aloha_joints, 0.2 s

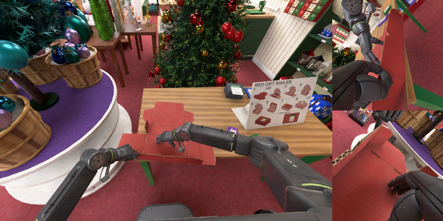R joints 47 30 -84 86 66 -34 -21, 455 -15 13, 3 3 -100, 31 95 4, 81, tips 12 -9 102, 18 89 104, 3 84 105, -10 90 102, -24 87 86. L joints -13 32 -12 118 51 -58 -51, 375 166 55, 22 -1 -98, -40 91 -9, 0, tips 27 -65 80, 22 -73 106, 4 -34 54, -9 -32 49, -19 -32 46. Torso joints 800. Base. Head -3 49. Camera 126 -1 688, 66 -3 -75, -5 -100 0
[-0.225, 0.556, -0.213, 2.061, 0.883, -1.019, -0.894, 0.00, 0.027, -0.065, 0.080, 0.022, -0.073, 0.106, 0.004, -0.034, 0.054, -0.009, -0.032, 0.049, -0.019, -0.032, 0.046, 0.819, 0.531, -1.464, 1.503, 1.152, -0.597, -0.361, 1.00, 0.012, -0.009, 0.102, 0.018, 0.089, 0.104, 0.003, 0.084, 0.105, -0.010, 0.090, 0.102, -0.024, 0.087, 0.086, 0.800, 0.000, 0.000, 0.000, -0.048, 0.850]

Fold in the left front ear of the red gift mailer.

[-0.194, 0.516, -0.296, 2.109, 0.764, -1.110, -0.808, 0.00, 0.027, -0.065, 0.080, 0.022, -0.096, 0.101, 0.005, -0.033, 0.053, -0.009, -0.032, 0.049, -0.019, -0.031, 0.046, 0.817, 0.516, -1.476, 1.476, 1.168, -0.609, -0.378, 0.83, 0.014, -0.007, 0.103, 0.018, 0.089, 0.104, 0.007, 0.077, 0.108, -0.010, 0.090, 0.102, -0.024, 0.088, 0.086, 0.799, 0.000, 0.000, -0.001, -0.048, 0.850]
